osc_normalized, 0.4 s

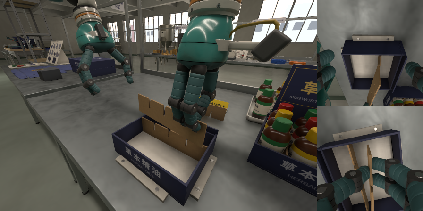R 390 -32 130, -6 4 -100, -75 66 8, 0, tips 0 -7 145, 12 8 146, -12 8 146. L 521 165 150, -22 -34 -92, 82 -58 2, 90, tips 0 54 146, 12 -53 147, -12 -53 147. Base. Head 6 27. Camera 199 9 251, 89 9 -45, 10 -100 0

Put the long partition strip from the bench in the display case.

[-0.111, 0.075, -0.108, 0.010, 0.001, -0.034, 1.00, 0.000, 0.000, 0.000, 0.000, 0.000, 0.000, 0.000, 0.000, 0.000, 0.000, 0.000, 0.000, 0.000, 0.000, 0.000, -0.43, 0.000, 0.000, 0.000, 0.000, 0.000, 0.000, 0.000, 0.000, 0.000, 0.000, 0.000, 0.000, 0.000, 0.000]
